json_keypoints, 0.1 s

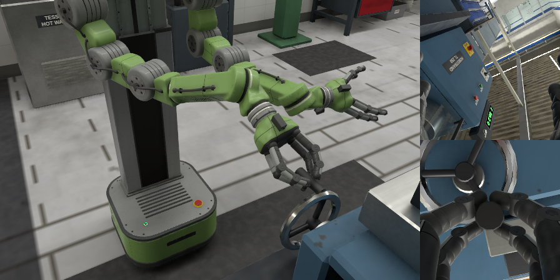R 803 49 964, 89 9 -44, 0 98 20, 1, tips 18 -10 147, 18 7 145, -18 10 147, -18 -16 148. L 585 473 946, 12 99 -12, -83 17 53, 126, tips 18 74 147, 18 -74 147, -18 -74 147, -18 74 147. Camera 1172 -375 1437, -71 39 -58, 48 88 0
{"right": {"points": [696.2, 38.4, 1017.6, 803.2, 39.0, 962.3, 803.2, 60.0, 966.5], "thumb": [18.5, -9.9, 147.4], "index": [18.4, 7.5, 145.3], "middle": [-18.4, 10.3, 146.7], "ring": [-18.4, -15.6, 148.0]}, "left": {"points": [570.1, 354.9, 960.0, 523.9, 485.4, 984.0, 645.7, 460.8, 907.3], "thumb": [18.4, 74.0, 146.6], "index": [18.4, -74.1, 146.5], "middle": [-18.4, -74.1, 146.5], "ring": [-18.4, 74.1, 146.5]}}

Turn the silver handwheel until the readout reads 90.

{"right": {"points": [696.3, 22.4, 1020.6, 803.2, 20.4, 965.3, 803.2, 40.2, 968.1], "thumb": [18.5, -12.1, 147.4], "index": [18.4, 3.1, 143.5], "middle": [-18.4, 9.9, 146.5], "ring": [-18.4, -11.5, 146.9]}, "left": {"points": [569.7, 354.7, 959.6, 523.6, 485.1, 983.7, 645.4, 460.6, 906.9]}}
